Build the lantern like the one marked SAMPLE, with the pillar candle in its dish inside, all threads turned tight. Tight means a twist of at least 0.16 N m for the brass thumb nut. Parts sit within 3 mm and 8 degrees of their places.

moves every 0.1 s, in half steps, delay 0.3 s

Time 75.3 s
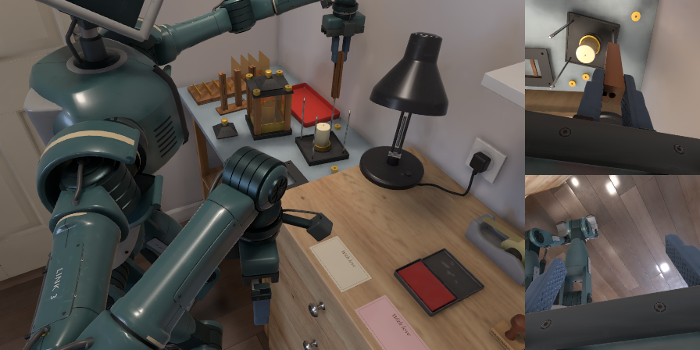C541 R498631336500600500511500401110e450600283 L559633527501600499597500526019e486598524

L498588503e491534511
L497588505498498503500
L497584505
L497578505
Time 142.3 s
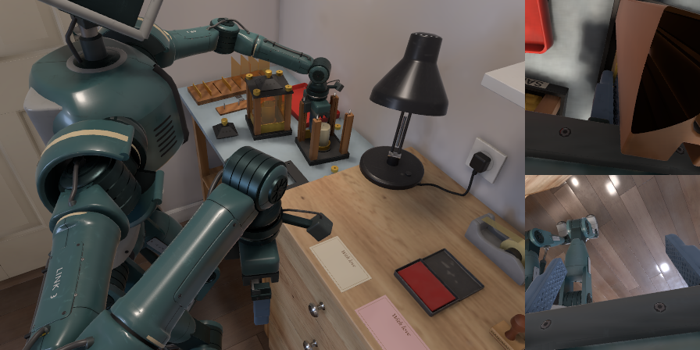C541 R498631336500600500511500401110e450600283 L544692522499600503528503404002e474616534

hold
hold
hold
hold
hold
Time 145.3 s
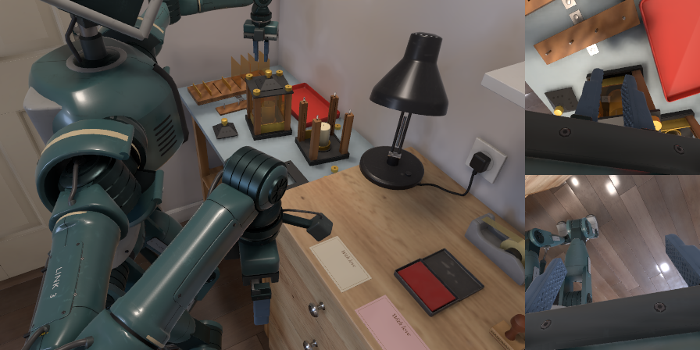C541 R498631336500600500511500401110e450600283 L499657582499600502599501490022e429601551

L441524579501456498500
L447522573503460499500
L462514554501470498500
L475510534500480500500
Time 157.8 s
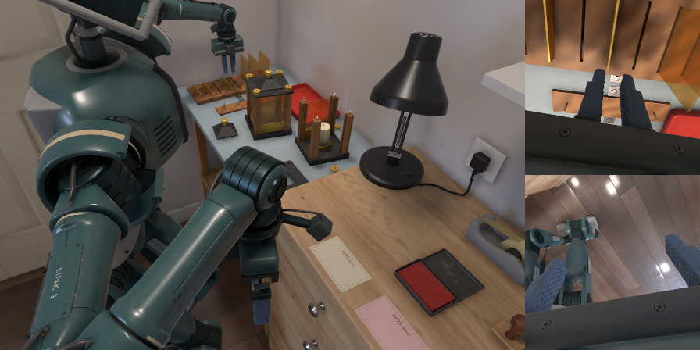C541 R498631336500600500511500401110e450600283 L469681604500600502592500539018e421602551

hold
L500500500
L500502500
L500508500
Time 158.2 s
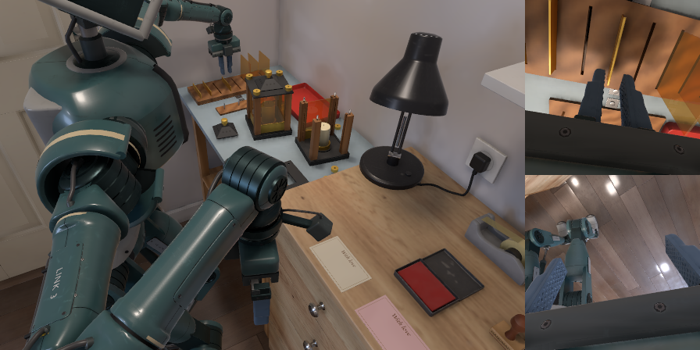C541 R498631336500600500511500401110e450600283 L468682605500600502591499542018e421603551

L500518500
L499532502
L499542502500498500500
L502542501
L500534500
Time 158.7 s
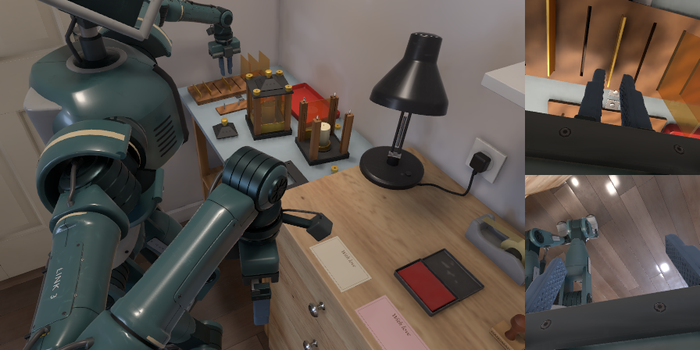C541 R498631336500600500511500401110e450600283 L468685606500600502591499542018e423603551

L501528498
L500522500
L500512500
hold
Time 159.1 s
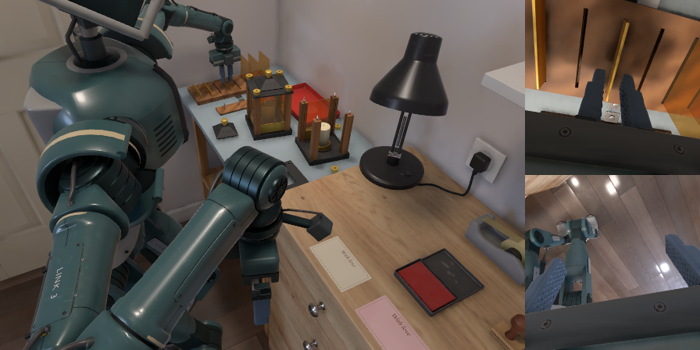C541 R498631336500600500511500401110e450600283 L468693606500600502591500542018e426606551

hold
L500500500500500500482
hold
hold
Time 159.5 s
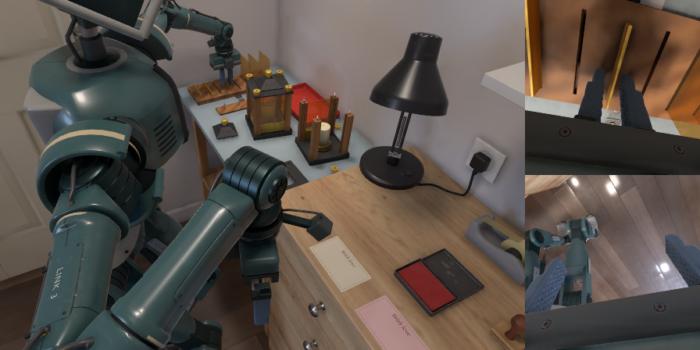C541 R498631336500600500511500401110e450600283 L468695606500600502591500542018e427607551

hold
hold
hold
hold
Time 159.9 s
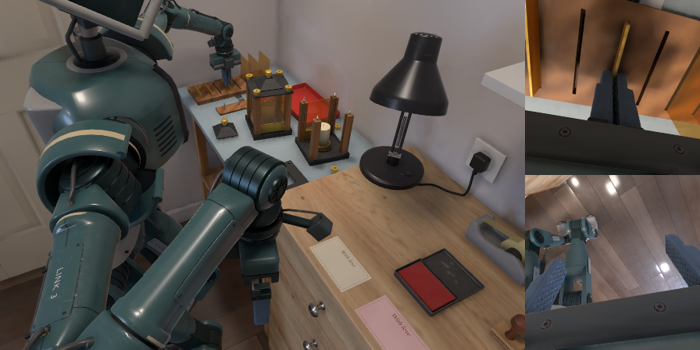C541 R498631336500600500511500401110e450600283 L468695606500600502591499542002e427607551

hold
L500484500
L501468498
L502454497
L508446488500502500500
L521440468
L535438446500502500500
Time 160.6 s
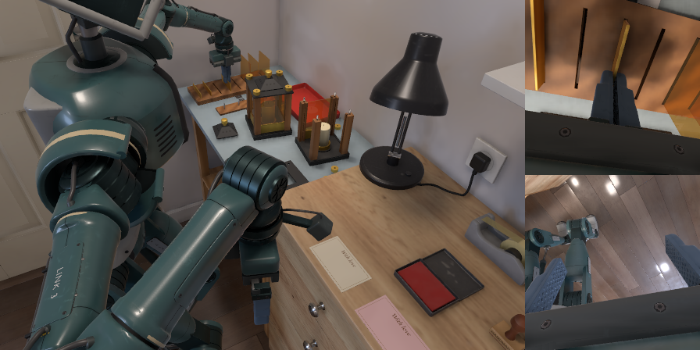C541 R498631336500600500511500401110e450600283 L468690605500600502590500543002e425605551

L547434432500502500500
L550430427500504500500
L550430427
L548428426499504502500
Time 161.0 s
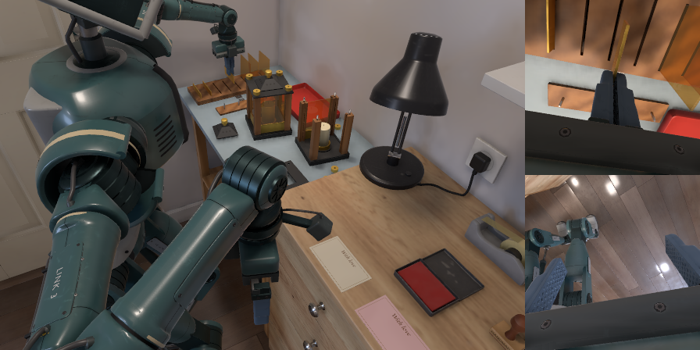C541 R498631336500600500511500401110e450600283 L475677596500600503591499541002e418601551

L549428425
L551430426497504501500
L551430426498504499500
L548430426500504500500
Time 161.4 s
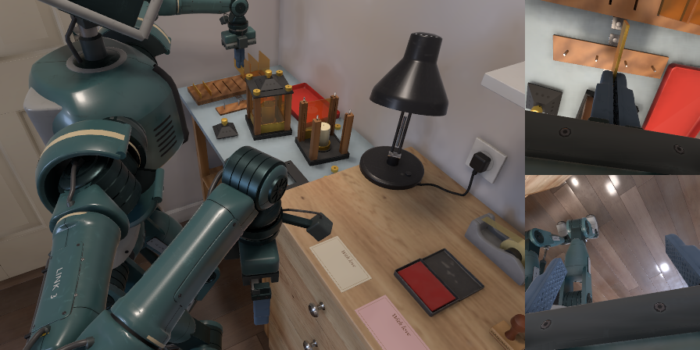C541 R498631336500600500511500401110e451600283 L485662581499600503592500539002e417599551

L549430425
L552436424499504502500
L555448419
L559460414497504501500
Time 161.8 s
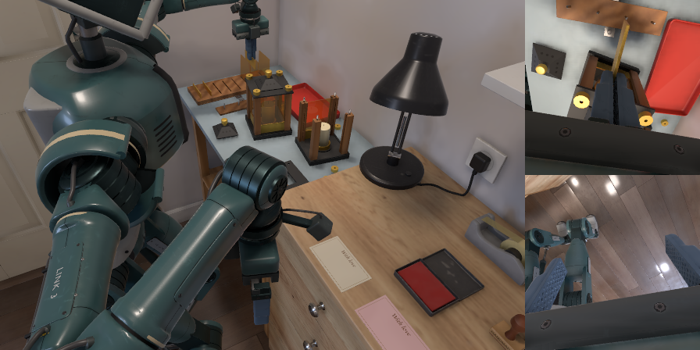C541 R498631336500600500511500401110e451600283 L496647565500600503593499537002e423600551

L562478409498504499500e570502495
L564492406500504500500e572502492
L564506406500504500500e575504487
L564514406499504502500e576506483
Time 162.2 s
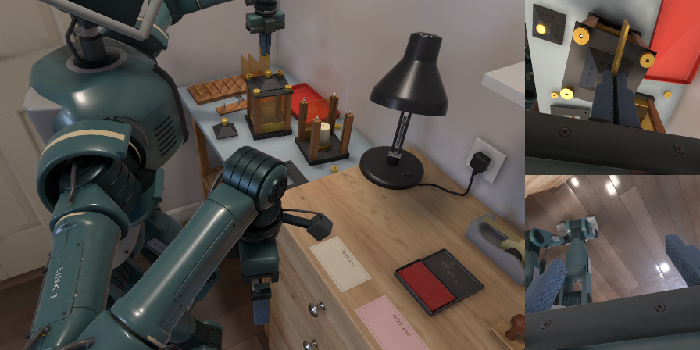C541 R498631336500600500511500401110e450600283 L508638548500600502594500534002e436602551

L563520407497504501500e577508477
L563524407498504499500
L562526409500504500500
L561526411500504500500
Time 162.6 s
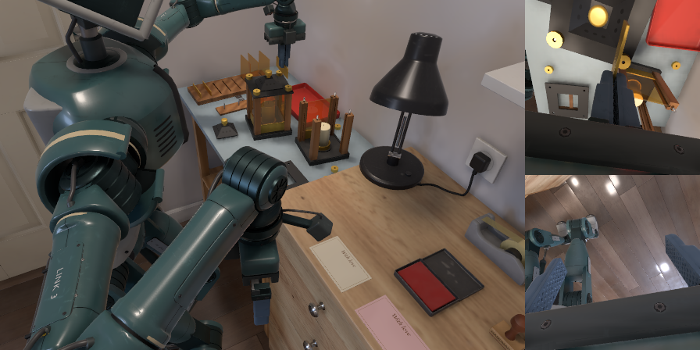C541 R498631336500600500511500401110e451600283 L522640528499600502595500532002e452603547

L554520421500504500500
L543512435
L528508456498502499500
L518510476
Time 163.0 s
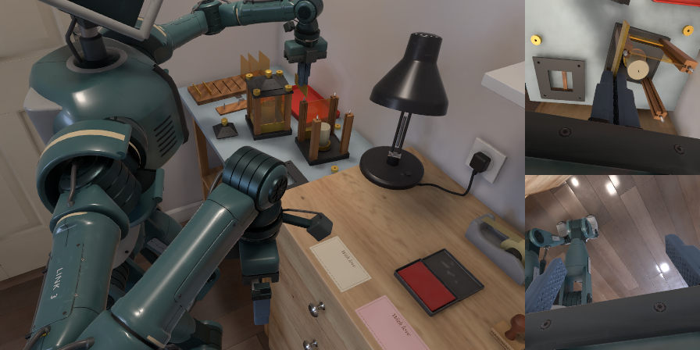C541 R498631336500600500511500401110e451600283 L535645510499600503596500529002e468606540

L508520491
L502526497
L500520500
L499508502
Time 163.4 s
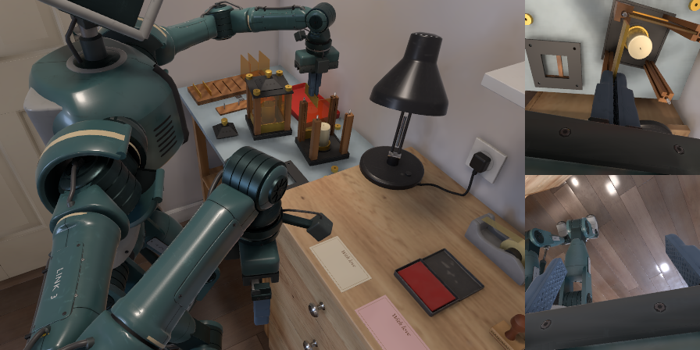C541 R498631336500600500511500401110e451600283 L539647504500600502596500528002e473607536

hold
hold
hold
L498504499
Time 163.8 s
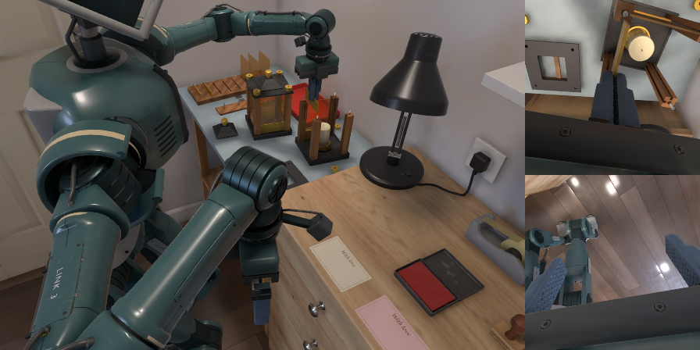C541 R498631336500600500511500401110e450600283 L539651504500600502596500528002e473608536

L499508497
L499512497
L501512498
L500512500503500499500
L498510499
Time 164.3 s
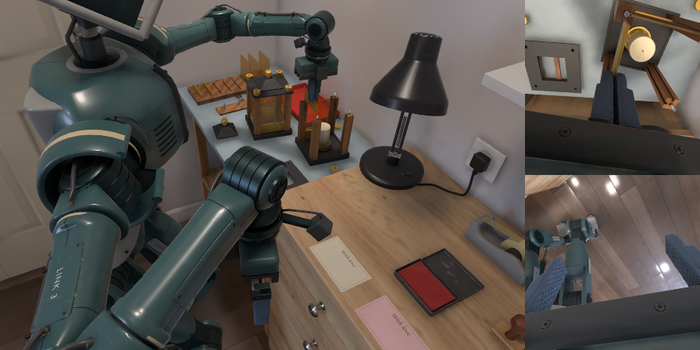C541 R498631336500600500511500401110e450600283 L539652504500600502596500528002e473609536

L499510497
L500508500
L500508500
L500508500
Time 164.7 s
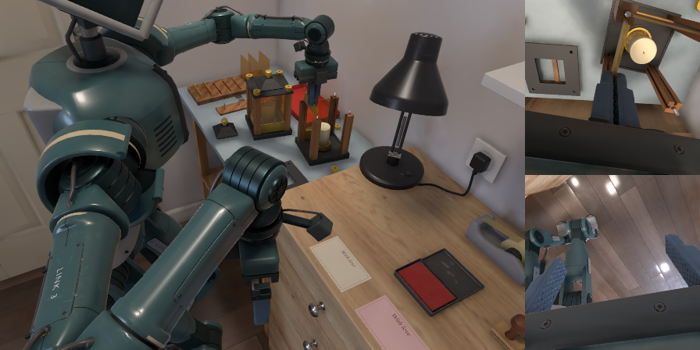C541 R498631336500600500511500401110e450600283 L539655503500600503596499528002e473610536

L500508500
L500506500
hold
hold
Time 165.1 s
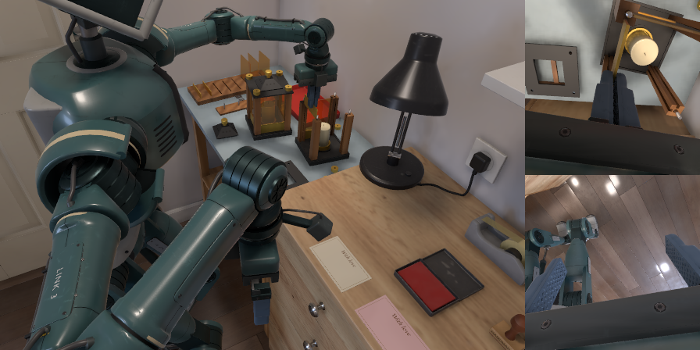C541 R498631336500600500511500401110e450600283 L539657503500600503596499528002e473610536

hold
L500512500
L500528500
L500550500
L500566500e496518499
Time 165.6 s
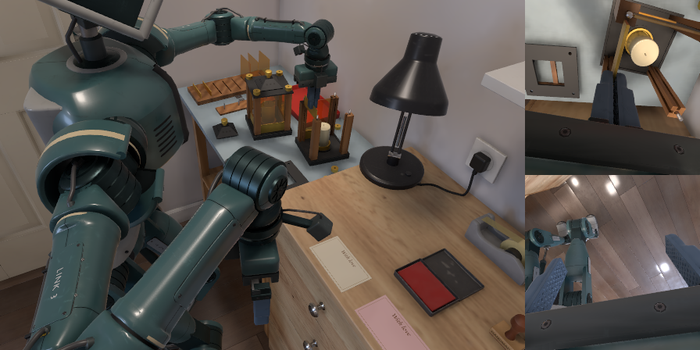C541 R498631336500600500511500401110e450600283 L539658503500600503596499528002e473611536

L500576500e497522498
L502578501e498524496
L500580500
L499576502
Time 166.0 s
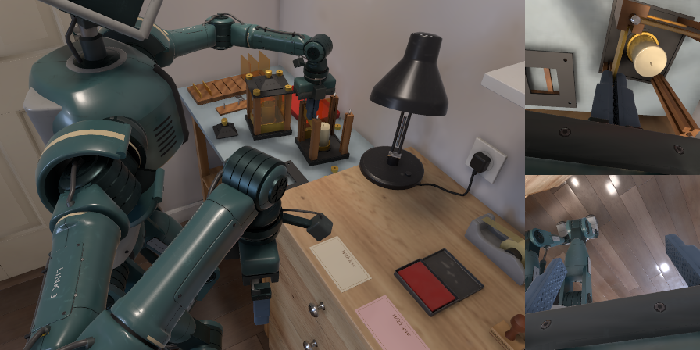C541 R498631336500600500511500401110e450600283 L539670504500600503596499528002e472615536

L498566499
L500552500
L500538500
L500526500
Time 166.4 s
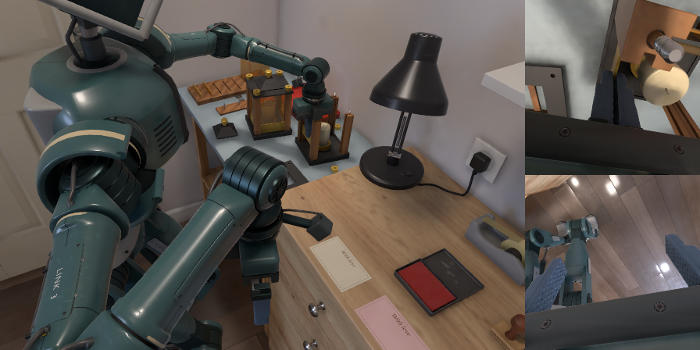C541 R498631336500600500511500401110e450600283 L539686504500600503596500528002e472621534

hold
L500502500
hold
hold
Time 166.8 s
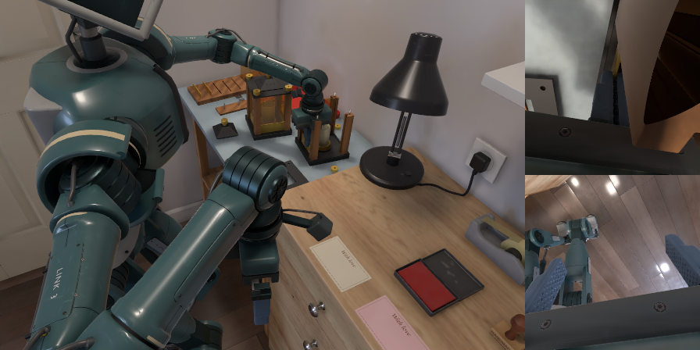C541 R498631336500600500511500401110e450600283 L539692504500600503596499528002e472623533

L500502500499500502511
hold
hold
hold
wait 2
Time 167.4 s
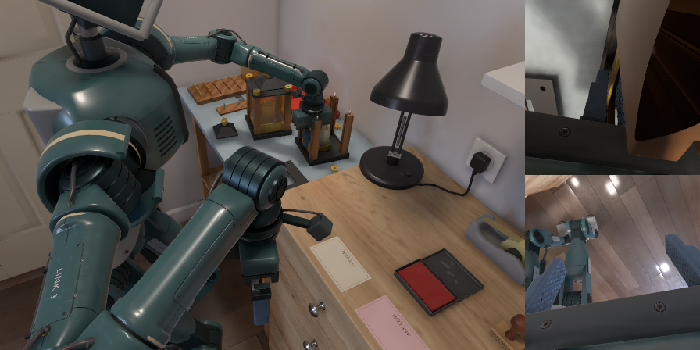C541 R498631336500600500511500401110e450600283 L539692504499600503596500527013e472623533

hold
hold
hold
hold
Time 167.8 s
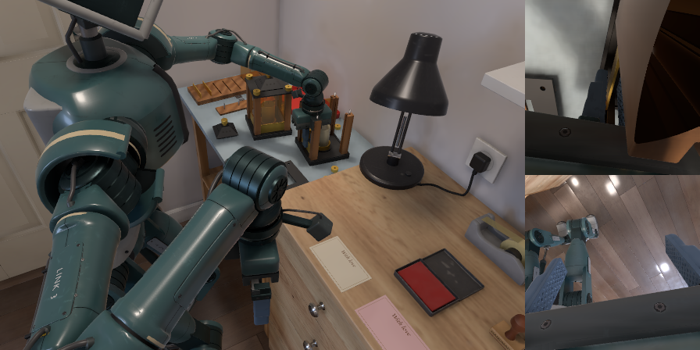C541 R498631336500600500511500401110e450600283 L539692504499600503596500528013e472623533

hold
hold
L500486500
L500468500
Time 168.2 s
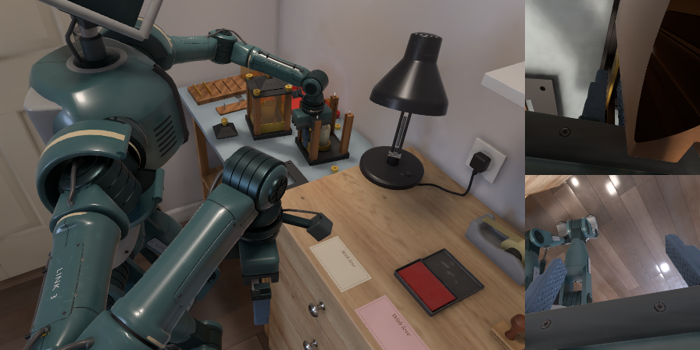C541 R498631336500600500511500401110e450600283 L539692504499600503596500528013e472623533

L500440500
L499418502
L496402507e495458516
L490396512500500500505e491456518
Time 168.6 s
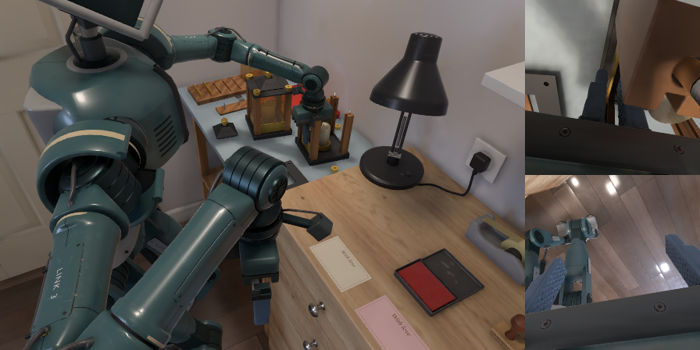C541 R498631336500600500511500401110e450600283 L539686504499600503596500528013e472621534

L479396522e480456523
L469404532500498500500
L462414540
L459428545
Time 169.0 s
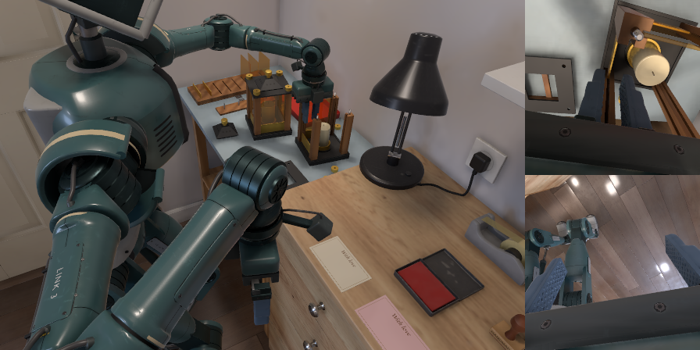C541 R498631336500600500511500401110e450600283 L537665506500600503596500528018e469613538

L448450554500498500500
L437468567500496500500
L429478576
L428480577502496501500
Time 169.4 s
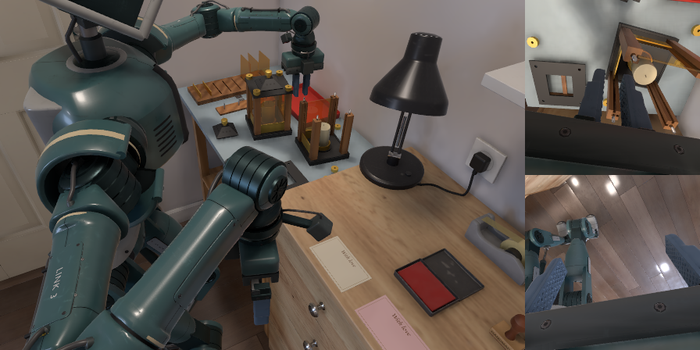C541 R498631336500600500511500401110e450600283 L528649515500600502596499529018e460607544

L427478579
L427478579500496500500
L427486579
L429494580500496500500
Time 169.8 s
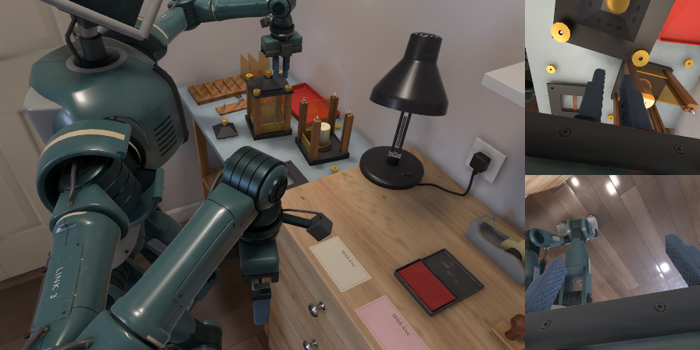C541 R498631336500600500511500401110e450600283 L512645531500600503595499532018e441604550

L430512578
L431528577502496501500
L431542572502496501500
L434548572500496500500e434488491
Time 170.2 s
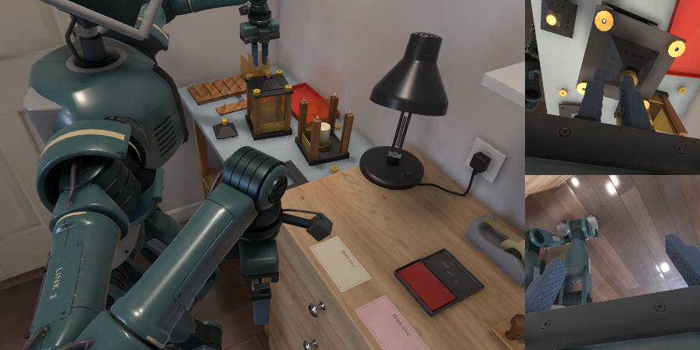C541 R498631336500600500511500401110e450600283 L497644548500600502594499534018e423600551

L435552570500496500500e443494489
L437554571
L436554568500496500500
L435556570
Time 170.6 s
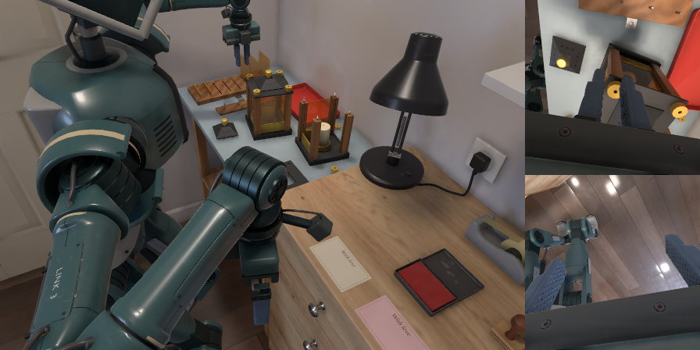C541 R498631336500600500511500401110e450600283 L483654562500600502593499537018e409598549

L436554568502496501500
L438556569
L438556569501496498500
L436554568
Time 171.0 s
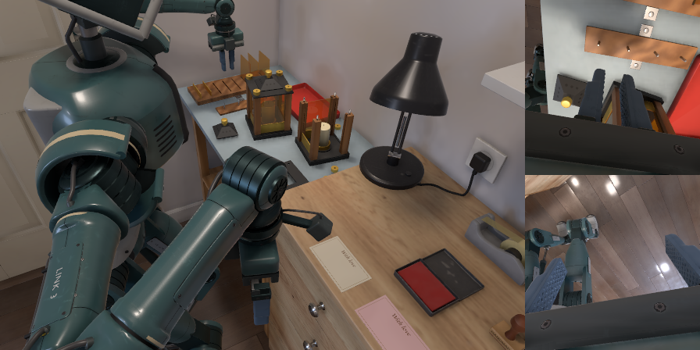C541 R498631336500600500511500401110e450600283 L469665577499600502592500539018e402595547

L438552565501496498500
L447546559
L460536546502498501500
L474522529
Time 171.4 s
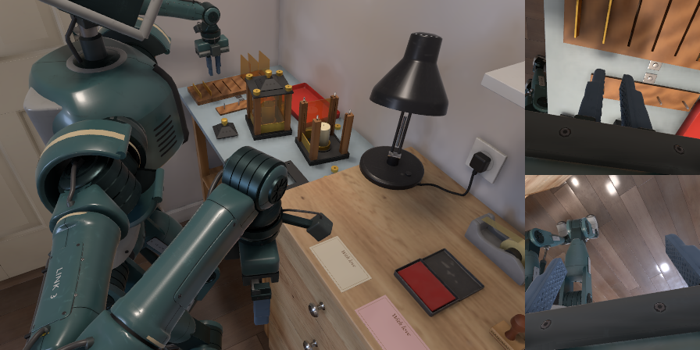C541 R498631336500600500511500401110e450600283 L456677590500600502591499541018e400595546

L487510513
hold
hold
hold
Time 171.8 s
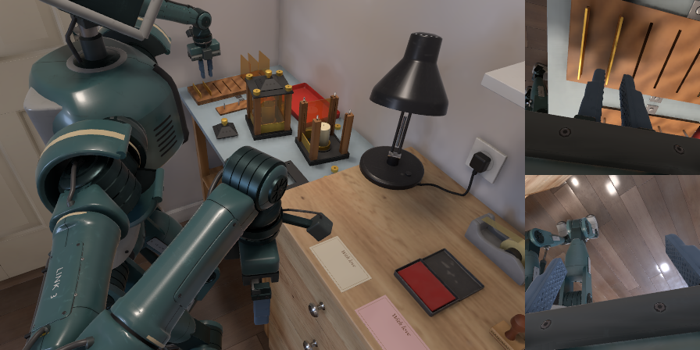C541 R498631336500600500511500401110e450600283 L449682597500600502591499542018e402596547

L501510498
L501520498
L501536498
L501544498
L499544497500498500500
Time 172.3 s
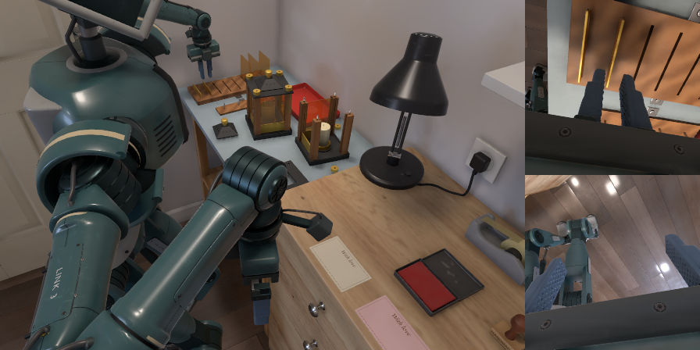C541 R498631336500600500511500401110e450600283 L449684597499600502591500542018e403596547

L501538498
L500530500
L500522500
L500512500
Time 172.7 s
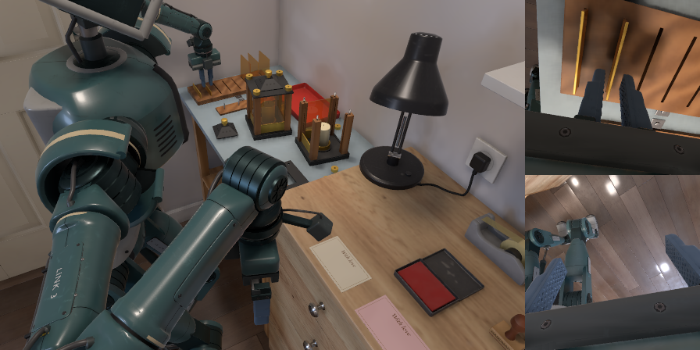C541 R498631336500600500511500401110e450600283 L449693597499600502590500543018e407598549

L500504500
hold
L500500500500500500482
L500500500
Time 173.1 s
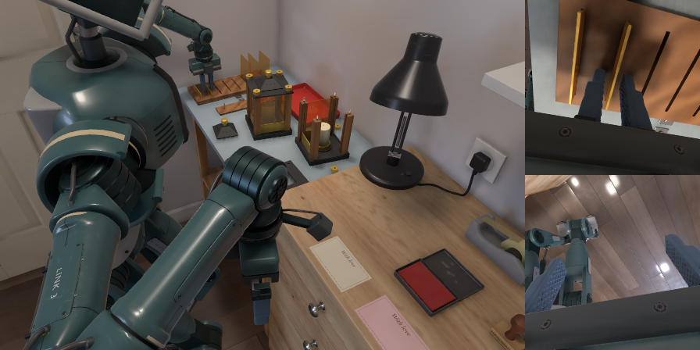C541 R498631336500600500511500401110e450600283 L450696597499600502590500543018e408599549

hold
hold
hold
hold
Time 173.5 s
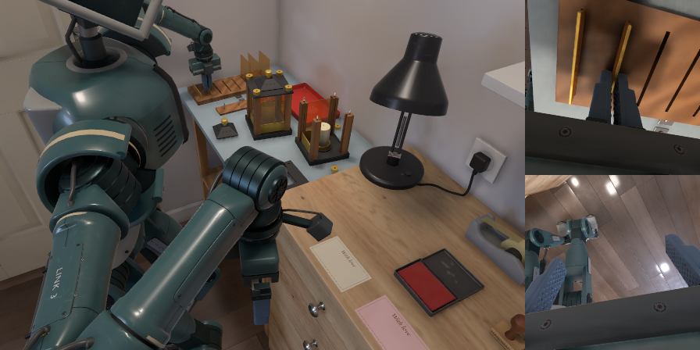C541 R498631336500600500511500401110e450600283 L450696597499600502590499543003e408599549

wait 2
L498486499
L500470500
L502454497500502500500e473498494
L509446489500506500500e472494491
L529442471500514500500e477488492
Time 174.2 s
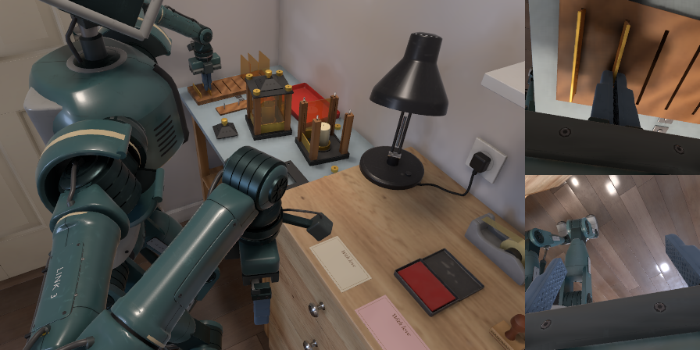C541 R498631336500600500511500401110e450600283 L450693597499600502590500543002e407598549

L545442453499522502500e483492494
L560438441500528500500e491492496
L565434437500532500500e498494499
L564432435499532502500e506496502
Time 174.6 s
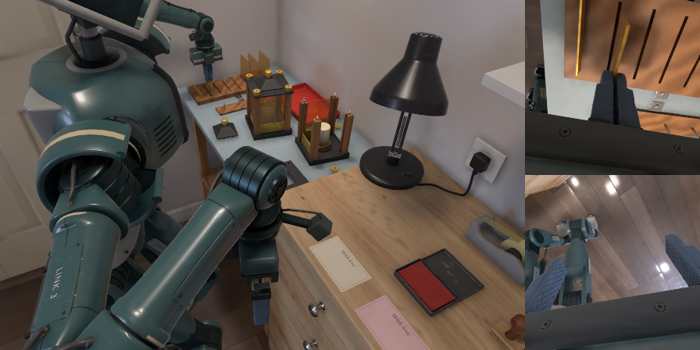C541 R498631336500600500511500401110e450600283 L455682591499600502594500534002e402596547

L565432433497532501500e509506504
L565432433497532501500
L564432435500532500500
L564434435500532500500
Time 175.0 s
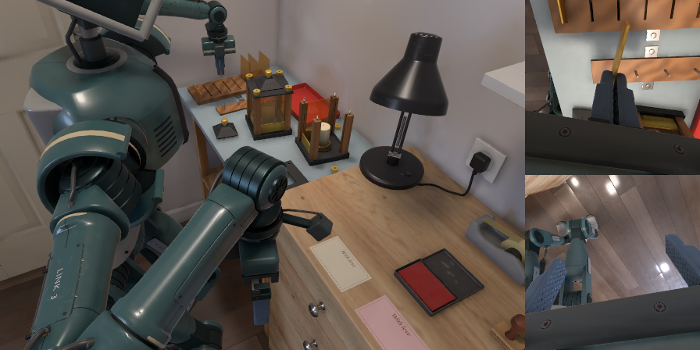C541 R498631336500600500511500401110e451600283 L469668578499600502599500512002e402596547

L567434434500532500500
L568438432499534502500
L569442431499534502500
L570448429499536502500
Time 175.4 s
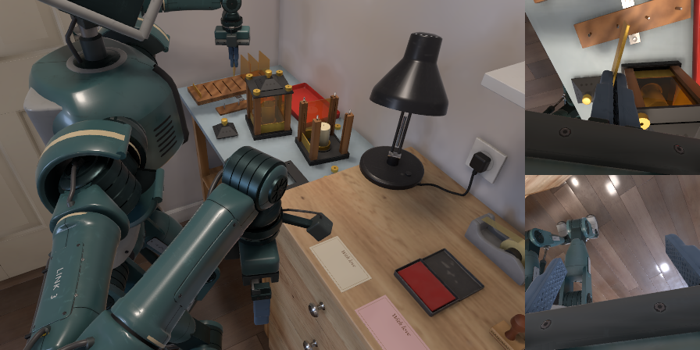C541 R498631336500600500511500401110e451600283 L482653565500600502599500489002e409598549

L573452426500536500500
L575464425500536500500
L576474423498538499500
L580490421497540501500
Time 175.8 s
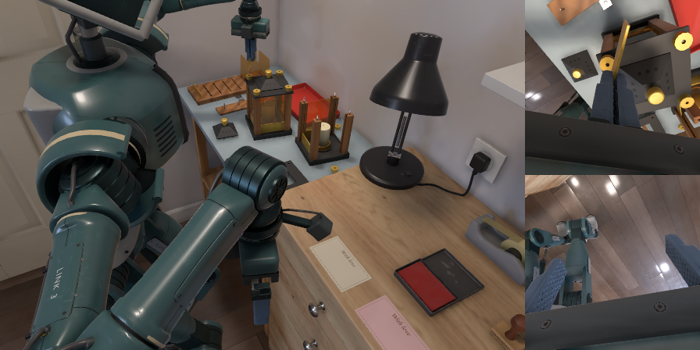C541 R498631336500600500511500401110e451600283 L497642550499600502593501464002e424600551

L580504421499542502500e595506486
L583514420500544500500
L582516422501544498500
L582520422500544500500
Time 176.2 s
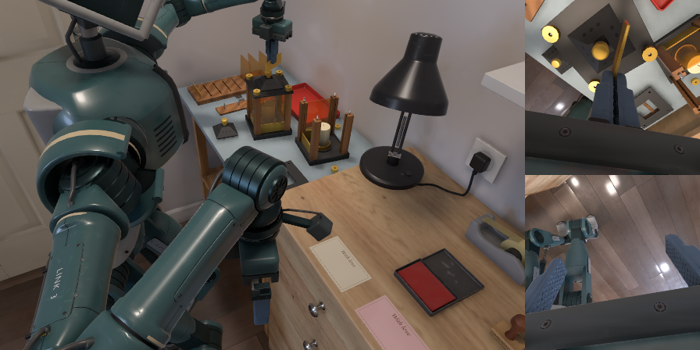C541 R498631336500600500511500401110e451600283 L512639536499600502581501442002e439603551

L582520422500544500500
L580520421498546499500
L580518421498544499500
L576514423500540500500
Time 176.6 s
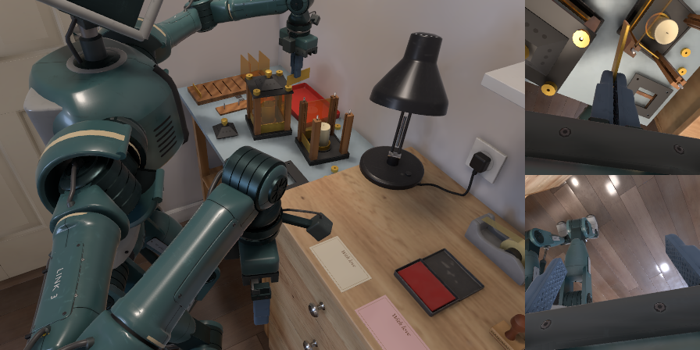C541 R498631336500600500511500401110e451600283 L532643518499600502555503417002e464605542

L570510429500532500500
L552508443
L530510462e529496471
L514520483499498497500
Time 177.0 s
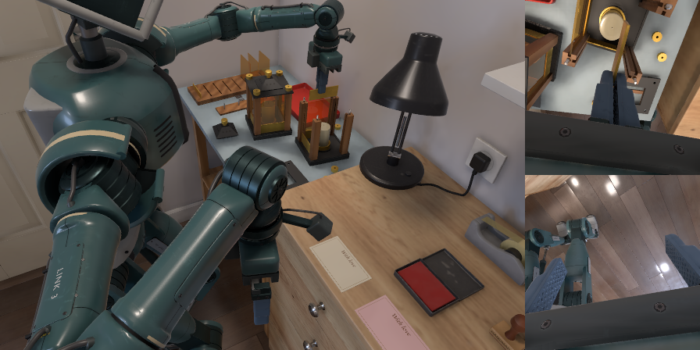C541 R498631336500600500511500401110e451600283 L548646502499600502529502404002e481606530

L503526495
L500522500
hold
L500500500
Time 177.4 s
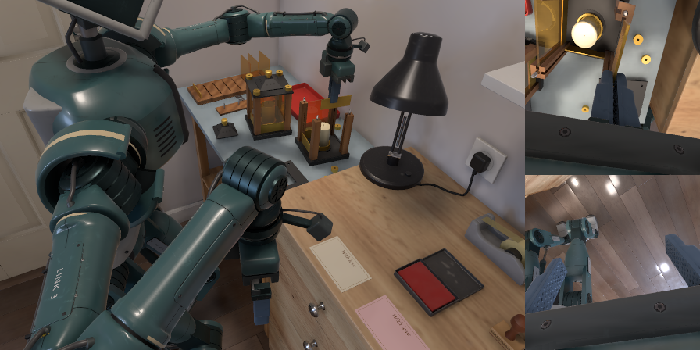C541 R498631336500600500511500401110e451600283 L552650497500600502528502404002e484607526

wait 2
L498504499
L498508499
L498512499
L498512499501500498500
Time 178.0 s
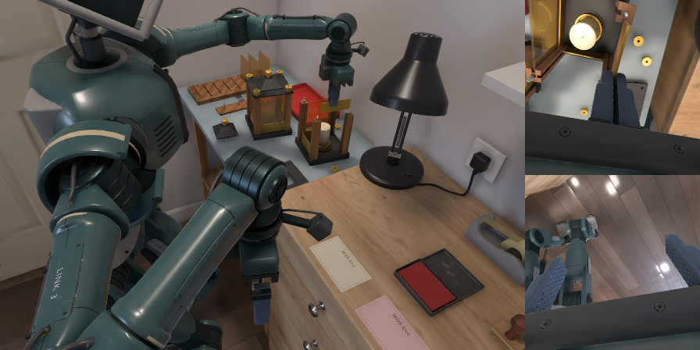C541 R498631336500600500511500401110e451600283 L552651497500600502528502404002e484607526

L498512499
L498510499
L500510500
L500508500
